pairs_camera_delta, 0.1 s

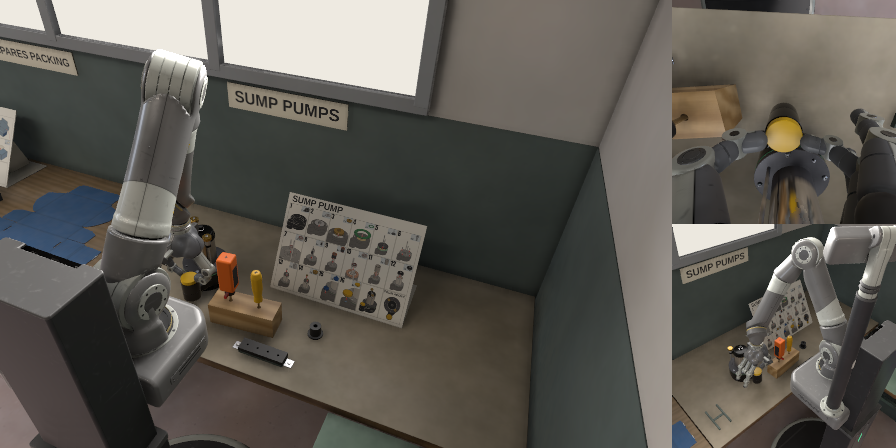R -420 152 1345, -5 80 60, -93 -26 27, 39, tips 0 -32 158, 30 95 176, 0 30 159, -30 95 175. Base. Camera 1029, 4 -81 -59

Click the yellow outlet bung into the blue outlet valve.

position x=+0 y=+10 z=+7 rotation rx=-0.3 ry=+0.1 rz=-0.1 grip=-14 thumb thumb_x=+0 thumb_y=+17 thumb_z=-8 index index_x=+0 index_y=+0 index_z=+0 middle middle_x=+0 middle_y=-27 middle_z=-12 ring ring_x=+0 ring_y=+0 ring_z=+0 | base forward=+0 left=+0 turn_left=+0.0
